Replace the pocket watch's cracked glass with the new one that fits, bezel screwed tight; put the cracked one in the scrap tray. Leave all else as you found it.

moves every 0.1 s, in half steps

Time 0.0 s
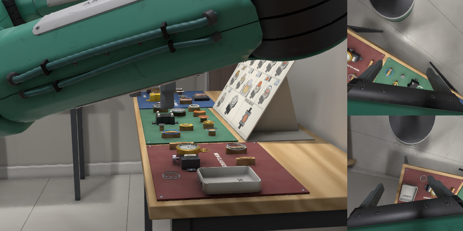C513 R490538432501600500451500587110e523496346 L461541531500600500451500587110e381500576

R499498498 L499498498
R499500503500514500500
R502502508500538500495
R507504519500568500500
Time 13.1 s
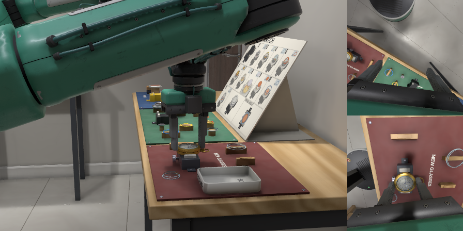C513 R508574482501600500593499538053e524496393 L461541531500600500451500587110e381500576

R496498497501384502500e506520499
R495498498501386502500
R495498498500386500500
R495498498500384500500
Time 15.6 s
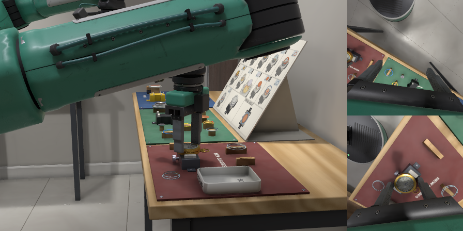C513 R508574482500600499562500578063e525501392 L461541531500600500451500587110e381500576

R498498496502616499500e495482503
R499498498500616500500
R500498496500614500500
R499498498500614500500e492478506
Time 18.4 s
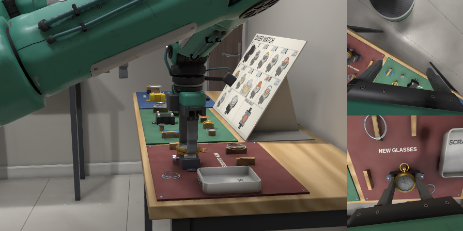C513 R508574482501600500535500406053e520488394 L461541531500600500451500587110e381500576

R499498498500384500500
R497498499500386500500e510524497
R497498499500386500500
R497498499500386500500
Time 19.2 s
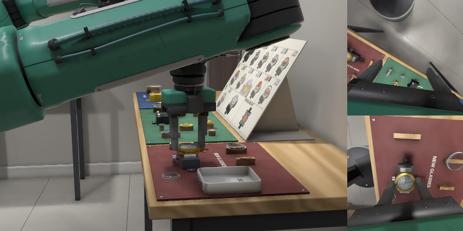C513 R508574482501600499590499544053e524498392 L461541531500600500451500587110e381500576

R496498500501384502500e506522499
R496498500501386502500
R496498500501386502500
R495496498501384502500e504518500
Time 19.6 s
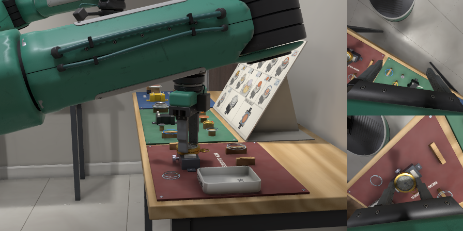C513 R508574482501600500529500596053e526503392 L461541531500600500451500587110e381500576

R495494498501384502500
R495494498500390500500
R495496498500428500500
R497498499500470500500
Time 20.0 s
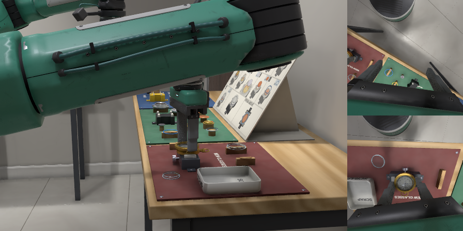C513 R508573482501600500466500594053e526505391 L460541531500600500451500587110e381500576

hold
hold
R499490498
R500482500
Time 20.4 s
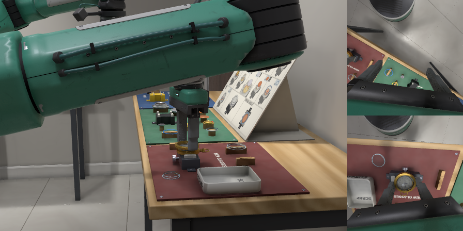C513 R508573482501600500465500594053e526505391 L461541531500600500451500587110e381500576

R497478512500504500500
R493480532500508500500
R492484562500514500500e480492565
R490492587500516500500e472496584
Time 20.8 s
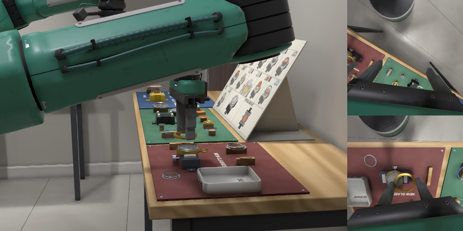C513 R507569492500600499472501596053e524503398 L461541531500600500451500587110e381500576

R488506595502518499500
R488518586502520499500
R492528557502518499500
R497532526502514499500
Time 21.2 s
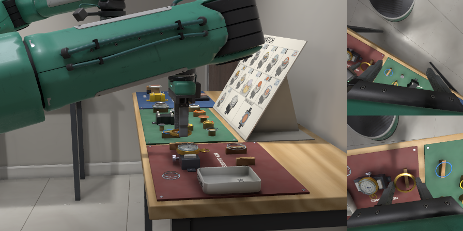C513 R505574508500600499485501599053e518506415 L461541531500600500451500587110e381500576

R501530506502508499500
R500524500
R499516498
R498510496
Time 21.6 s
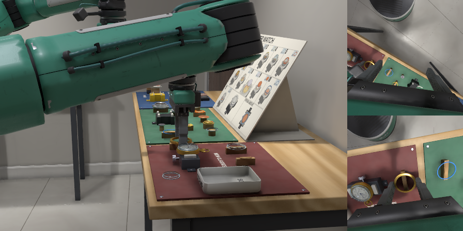C513 R505579508500600500487500599053e518509416 L461541531500600500451500587110e381500576

R498504496
hold
hold
R501498497500502500511
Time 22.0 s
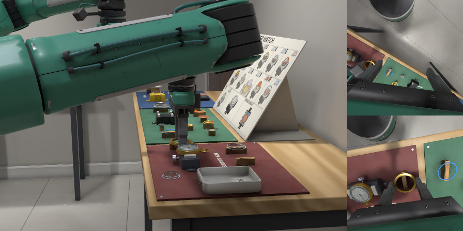C513 R505579508500600500487500599053e518509416 L461541531500600500451500587110e381500576

hold
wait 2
R498494496
R498486496
R499472494
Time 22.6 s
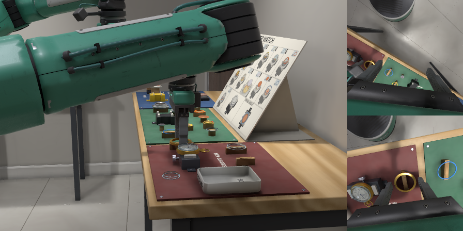C513 R505578508500600500488500599064e518509416 L461541531500600500451500587110e381500576

R501458488
R503454465
R505460431
R510472404
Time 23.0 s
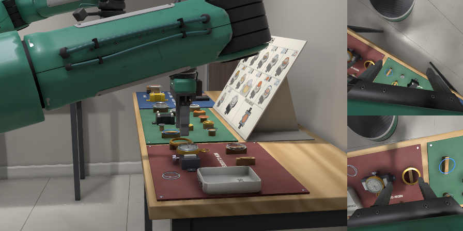C513 R505570501501600500488500599064e520504409 L461541531500600500451500587110e381500576

R511486397e528484411
R510496413
R506498439
R503500465
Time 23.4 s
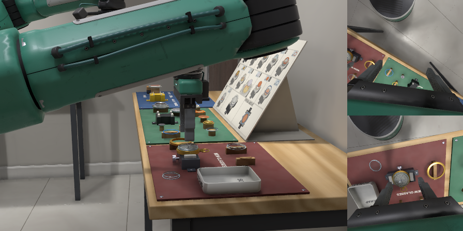C513 R508568485501600500488500599064e525501393 L461541530500600500451500587110e381500576

R501500484
hold
hold
hold
R498508496500500500497
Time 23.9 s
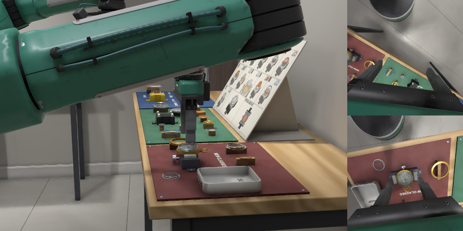C513 R508568482501600500488500599064e526501391 L461541531500600500451500587110e381500576

R500518496
R500522496
R501520497500498500497
R501516497
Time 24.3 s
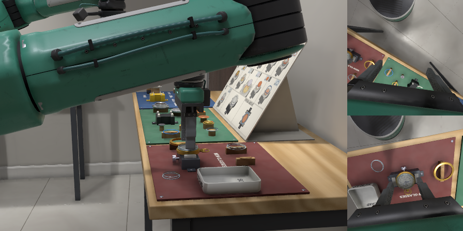C513 R508573482501600500487500599058e526504391 L461541531500600500451500587110e381500576

R499510498500500500497
hold
hold
R499498498502500499497
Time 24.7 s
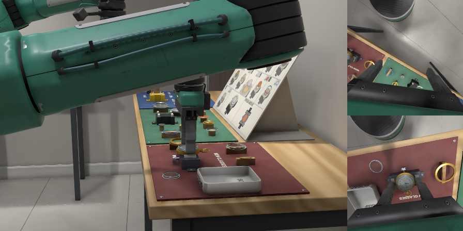C513 R508574482500600499487501599055e526505391 L461541531500600500451500587110e381500576

hold
R500498496500500500497
hold
R499498498500500500497
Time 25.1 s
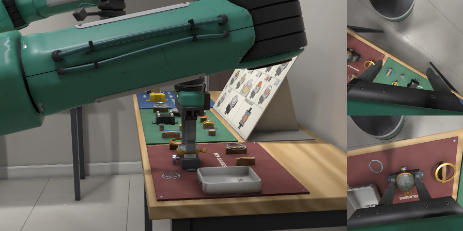C513 R508574482501600500487500599049e526505391 L461541531500600500451500587110e381500576

hold
R498500496500500500497
hold
R498498496
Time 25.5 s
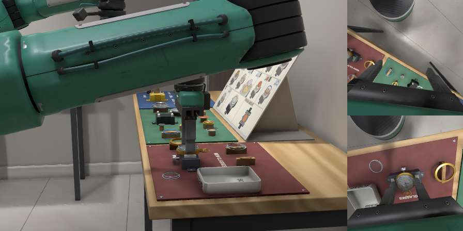C513 R508574482501600500487500599045e526505391 L461541531500600500451500587110e381500576

R498490496
R500484496
R507480483
R518480467
